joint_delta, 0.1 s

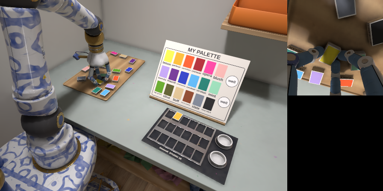R joints -19 6 -15 122 2 52 12, 409 29 23, 1 0 -100, 99 -16 1, 22, tips 0 -31 147, 11 7 148, -11 7 147. Torso joints 371. Base. Camera -199 -407 540, 72 26 -64, 37 -93 4

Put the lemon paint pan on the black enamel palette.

R500500500500500500500485t500505498i499496498m502496498
